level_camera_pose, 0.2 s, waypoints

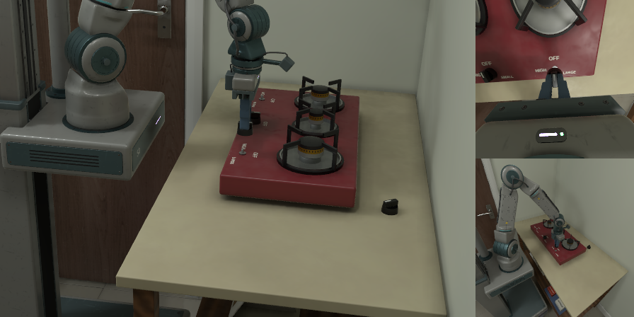R 39 667 1612, 1 100 0, -14 0 -99, 11. Base. Camera 1627, 1 42 91, 100 -3 0
R510667653501600500486500401011 B500500500

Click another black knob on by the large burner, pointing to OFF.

R509675653500600500485500401000
